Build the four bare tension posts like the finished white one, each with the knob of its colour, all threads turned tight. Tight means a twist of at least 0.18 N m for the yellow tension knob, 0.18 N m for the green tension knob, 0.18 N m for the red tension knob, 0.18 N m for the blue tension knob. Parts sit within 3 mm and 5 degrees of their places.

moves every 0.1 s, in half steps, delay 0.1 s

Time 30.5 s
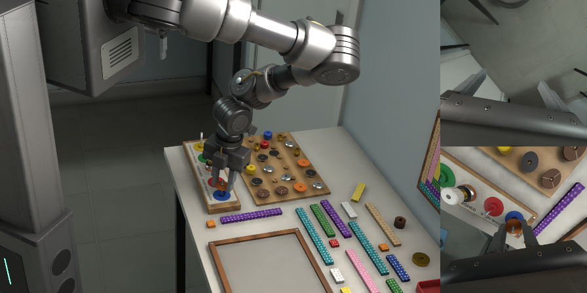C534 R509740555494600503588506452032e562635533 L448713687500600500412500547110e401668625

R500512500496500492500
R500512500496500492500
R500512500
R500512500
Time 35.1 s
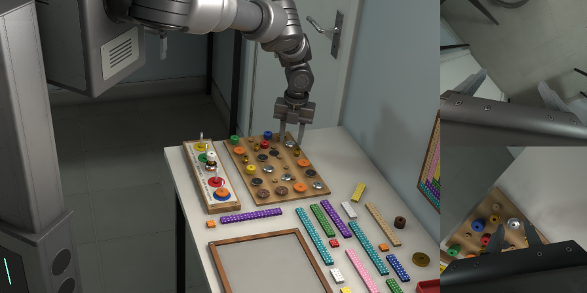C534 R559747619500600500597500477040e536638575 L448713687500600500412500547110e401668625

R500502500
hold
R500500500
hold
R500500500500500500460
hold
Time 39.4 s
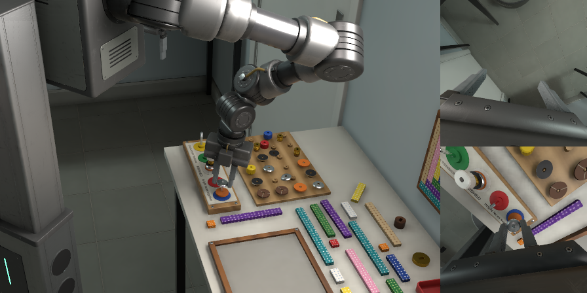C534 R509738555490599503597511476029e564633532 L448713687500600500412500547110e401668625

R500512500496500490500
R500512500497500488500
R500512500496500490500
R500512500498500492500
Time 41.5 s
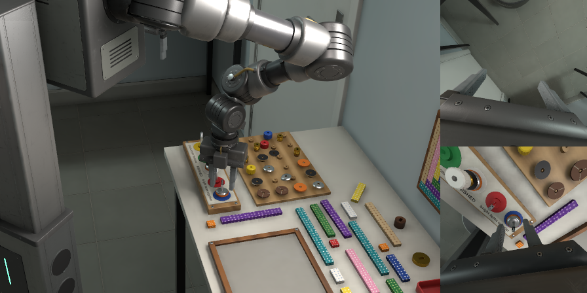C534 R509738555500600500597500476039e560636540 L448713687500600500412500547110e401668625

R519450529
R533470552
R548490574
R554502583
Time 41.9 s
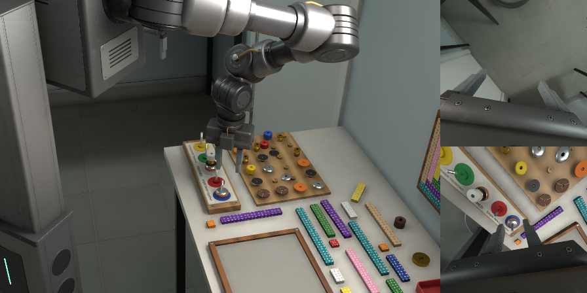C534 R515730565500600500597500476039e562626543 L448713687500600500412500547110e401668625

R558514589
R558520589e490492532
R556526587e484500537
R554528585e480506539
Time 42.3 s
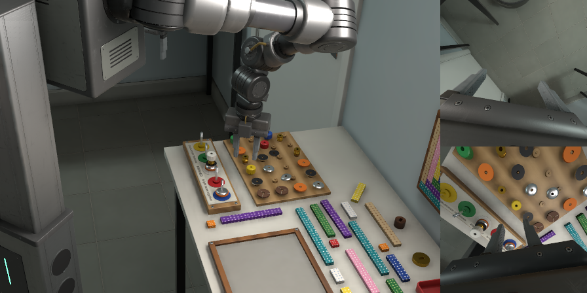C534 R525733580500600500597500476039e561625547 L448713687500600500412500547110e401668625

R552528579e478510539
R547526570e476512539
R537520556
R524514539
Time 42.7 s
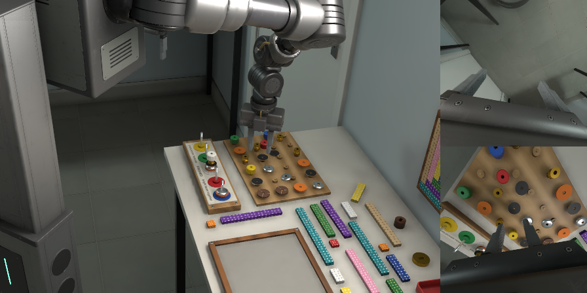C534 R535738596500600499597500476039e557626556 L448713687500600500412500547110e401668625

R513506521
R506502508
hold
hold
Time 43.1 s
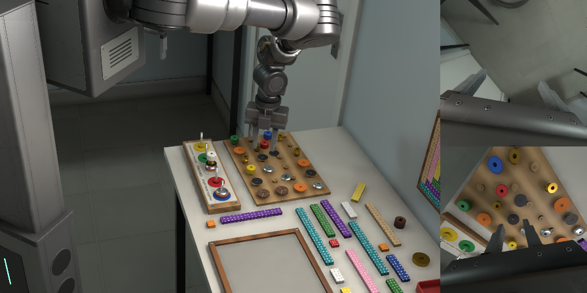C534 R538740600500600500597500476039e555628559 L448713687500600500412500547110e401668625

R498520498
R498540498
R498546498
R500536500
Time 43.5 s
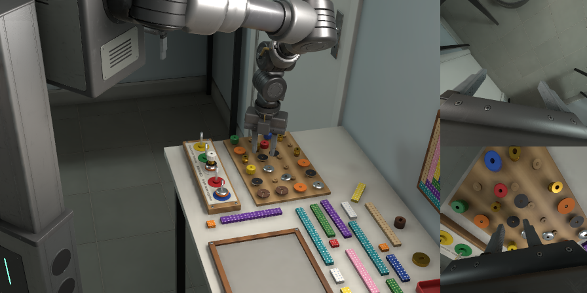C534 R538745599500600500597500476039e553630559 L448713687500600500412500547110e401668625

R498520500
hold
hold
hold
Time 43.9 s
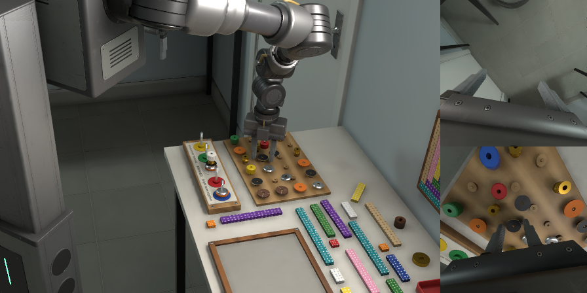C534 R537748599500600500597500476039e551634560 L448713687500600500412500547110e401668625

R500500500500500500461
hold
hold
hold
hold
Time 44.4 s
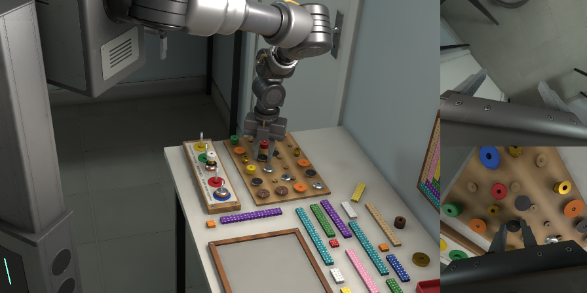C534 R538748600500600500597500476029e551634560 L448713687500600500412500547110e401668625

hold
R500488500
R500468500
R493454490500500502500
R482450469
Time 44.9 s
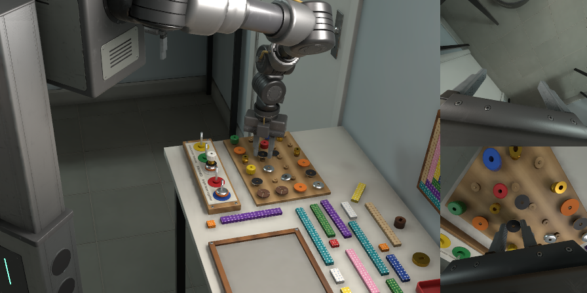C534 R537745599500600500597500476029e552632559 L448713687500600500412500547110e401668625

R465456444502500504500
R452462426502500506500
R442468411502500508500e531482445
R439470407502500508500
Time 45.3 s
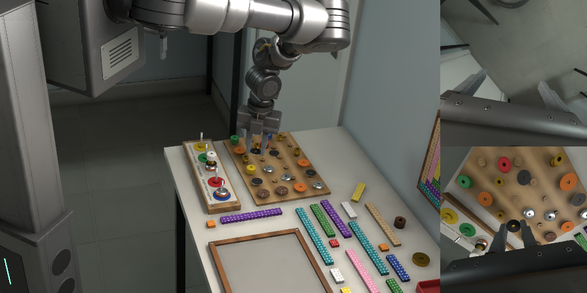C534 R530736588498600501597503476029e559627551 L448713687500600500412500547110e401668625

R439474407502500508500
R439484407500500508500
R440494409500500506500
R446502415500500506500
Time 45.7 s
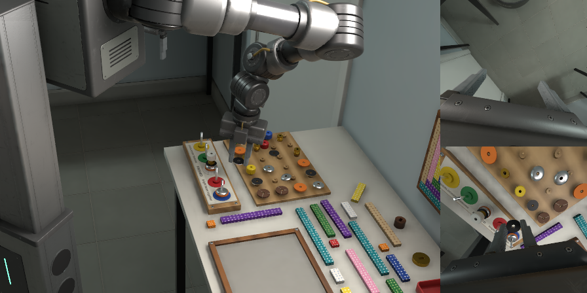C534 R517732569493600502597508476029e564625540 L448713687500600500412500547110e401668625

R455506432
R468506450500500504500e501514478
R481504471e500506490
hold
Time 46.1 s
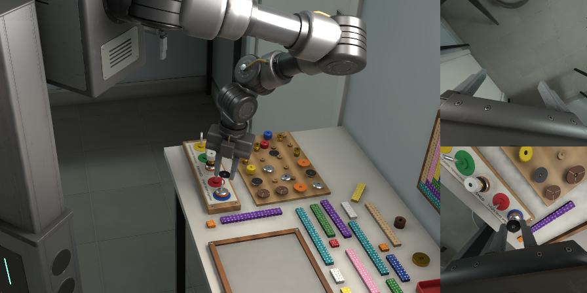C534 R509733556490599502597510476029e565629533 L448713687500600500412500547110e401668625

R498500498
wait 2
R500502500
R500506500
R500510500
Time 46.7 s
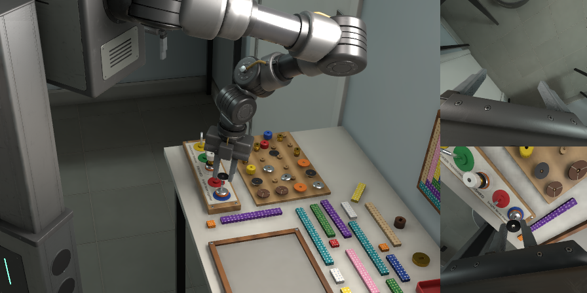C534 R509733555490599502597511476029e565629532 L448713687500600500412500547110e401668625

R500512500
R500512500
R500512500
R502512500
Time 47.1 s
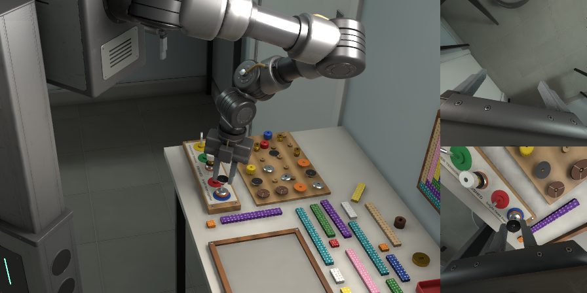C534 R509735555489599502597511476029e564631532 L448713687500600500412500547110e401668625

R502512500
R502512500
R502512500500500498500
R502512500500500494500
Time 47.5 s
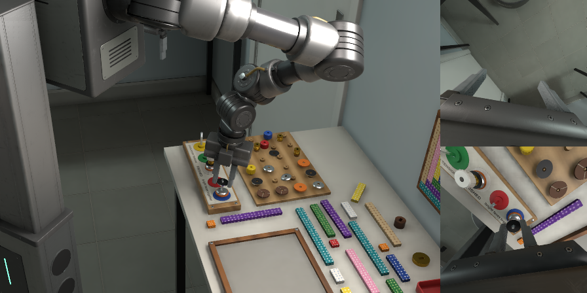C534 R509737555489599502597511476029e564632532 L448713687500600500412500547110e401668625

R500512500498500490500
R500512498496500490500
R500512500496500490500
R500512500498500490500
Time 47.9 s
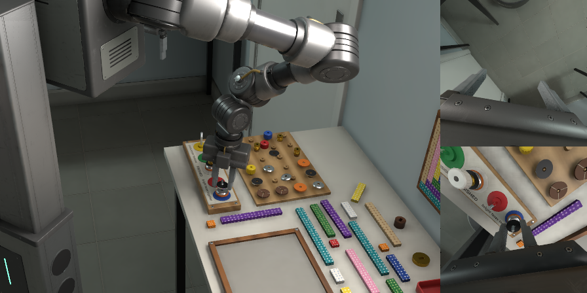C534 R509740555495600501597506476029e562635535 L448713687500600500412500547110e401668625

R500512500498500492500
R500510500
R498506500
hold
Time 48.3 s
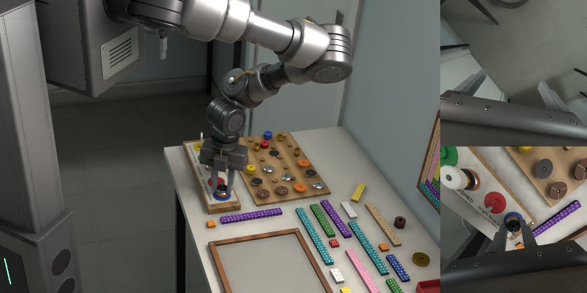C534 R509742555500600500597500476028e559637539 L448713687500600500412500547110e401668625

hold
R500500500500500500510
R500500500500500500508
hold
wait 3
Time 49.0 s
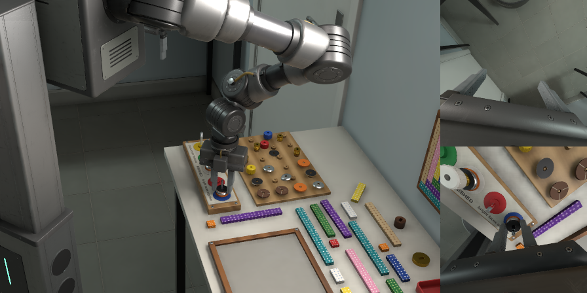C534 R509743555500600500597500476031e559638539 L448713687500600500412500547110e401668625

hold
R500482500
R500458500
R504440506
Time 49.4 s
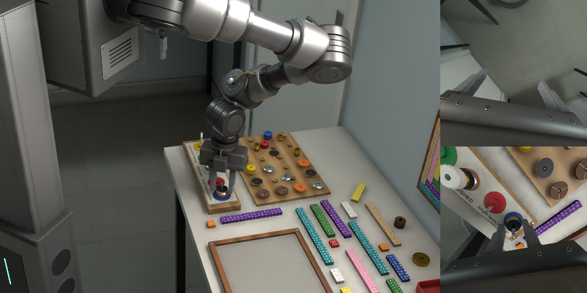C534 R509742555500600500597500476036e560637539 L448713687500600500412500547110e401668625

R507438514500502500500
R518454541500506500500e507456528
R531476572500510500500
R543494596500512500500
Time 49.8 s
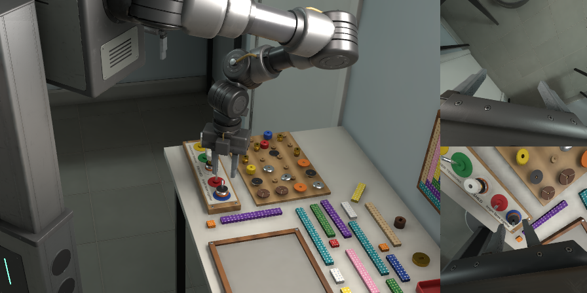C534 R510730559500600500597500475036e562629542 L448713687500600500412500547110e401668625

R545504602498514500500
R547512606500514500500
R545520604500514500500
R547526602500514498500e474504549
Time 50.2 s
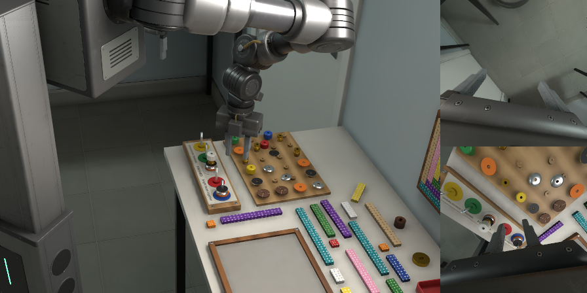C534 R519731579500600500594500466036e560625550 L448713687500600500412500547110e401668625

R545528600500514498500e467508554
R543528598502514498500e465512552
R542526592502514500500e463516550
R532520574502510500500
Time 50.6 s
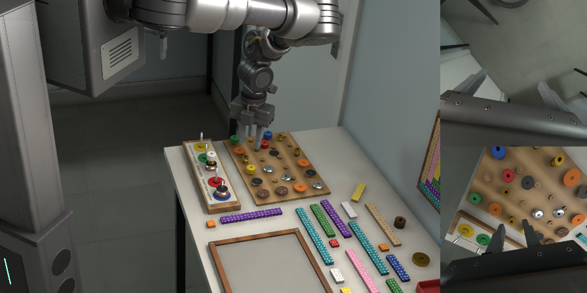C534 R529736599500600499590500457036e554627560 L448713687500600500412500547110e401668625

R523514553
R515508529
R506502510
hold
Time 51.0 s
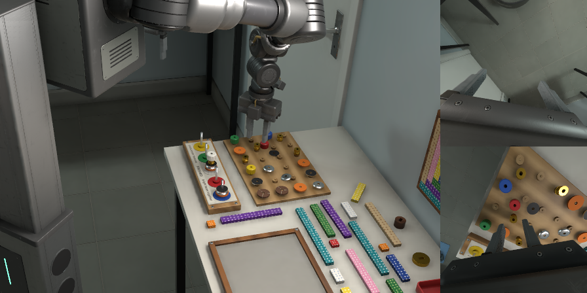C534 R534739611500600500588500453036e548630567 L448713687500600500412500547110e401668625

hold
R500500500
R500506500500502500490
R500522500
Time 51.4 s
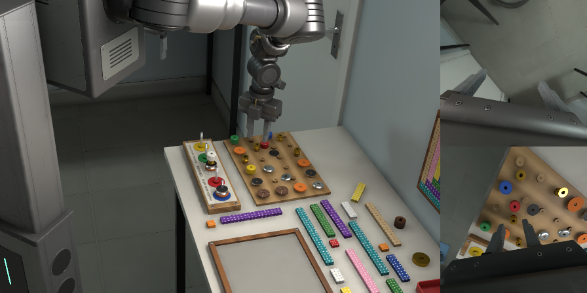C534 R534740611500600500588500453036e548630567 L448713687500600500412500547110e401668625

R500536500
R500536500
R500528498
R500514500
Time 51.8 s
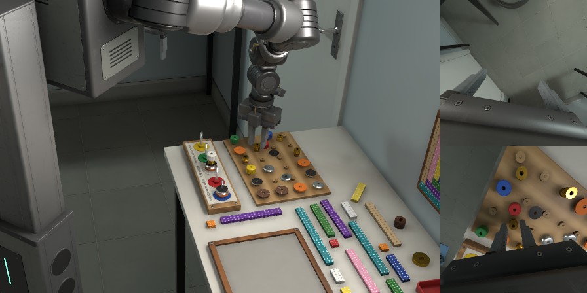C534 R534746611500600500588500452026e546634568 L448713687500600500412500547110e401668625

hold
hold
R500500500500500500474
hold
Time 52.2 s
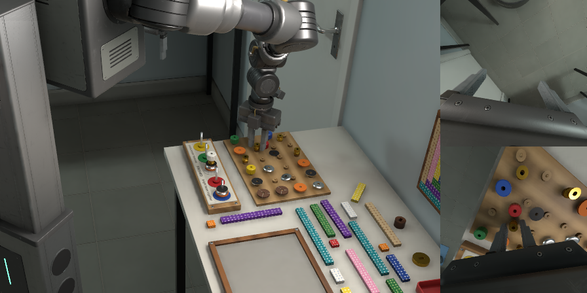C534 R534747611500600500588500452026e545635568 L448713687500600500412500547110e401668625

hold
hold
hold
R500486500
R498466498
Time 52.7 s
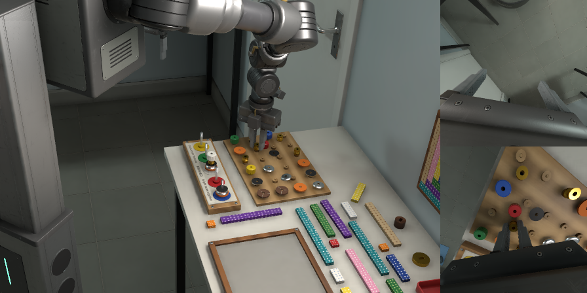C534 R534747611500600500588500452017e545635568 L448713687500600500412500547110e401668625

R493454486
R486452465
R475460439
R464466418500500502500
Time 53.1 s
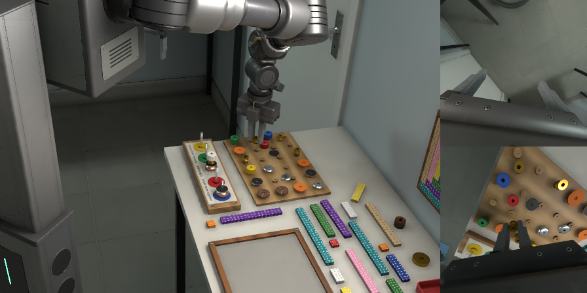C534 R532738607500600501588500452017e550630565 L448713687500600500412500547110e401668625

R457472404
R457474404502500504500e537486442
R455476402e533488444
R455480402500500504500e527494447
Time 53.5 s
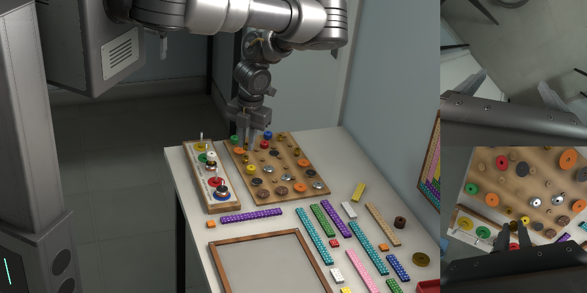C534 R524733588499600502588502452017e558627553 L448713687500600500412500547110e401668625

R455486402500500504500
R455494400
R459502406500500502500
R462506416502500502500
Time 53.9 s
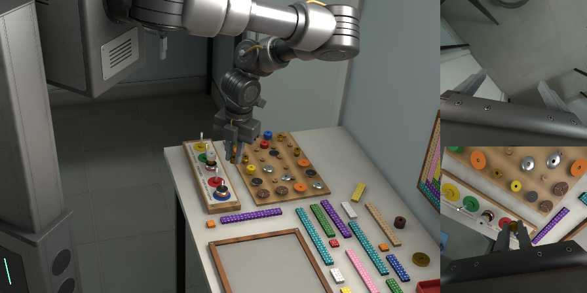C534 R515730568497600502588504452017e563627542 L448713687500600500412500547110e401668625

R469506434
R478504453500498502500
R487504473
R496502490
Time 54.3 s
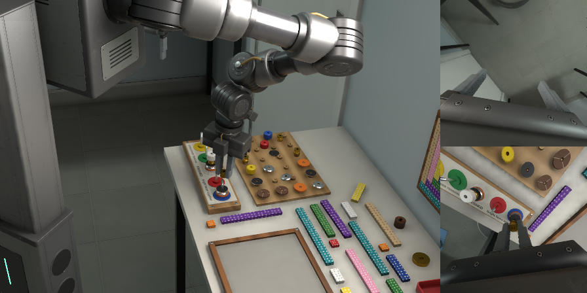C534 R509731556495600503588505453017e564631534 L448713687500600500412500547110e401668625

hold
hold
hold
R498502500
R498508500
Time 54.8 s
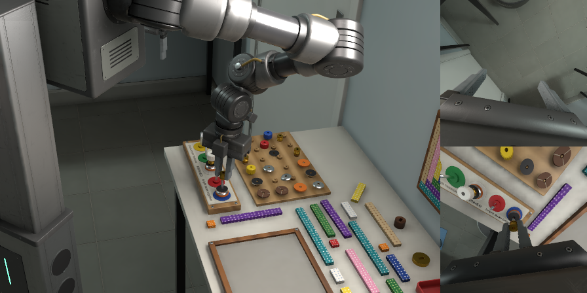C534 R509732555495600503588505453017e564631534 L448713687500600500412500547110e401668625

R498512500
R500512500
R502510500
R502512500e498502502
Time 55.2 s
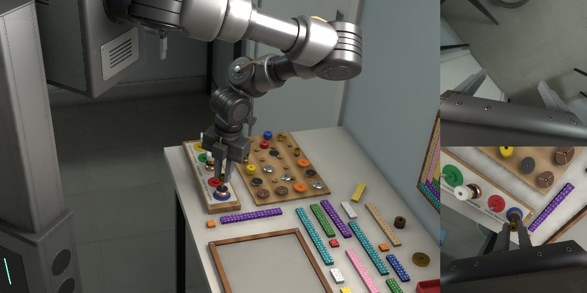C534 R509734555495600502588505453017e563633533 L448713687500600500412500547110e401668625

R502512498
R502512498
R502512498
R502514498
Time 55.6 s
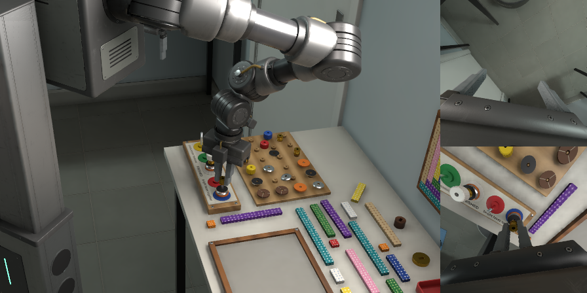C534 R509736555495600503588506453017e563633533 L448713687500600500412500547110e401668625

R500514500498500496500
R500512500496500494500
R500510500496500494500
R500508500496500494500
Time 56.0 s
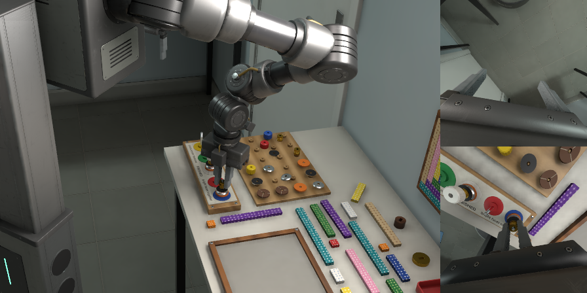C534 R509739555498600501588503453017e562636535 L448713687500600500412500547110e401668625

R500508500
R498508500
hold
hold
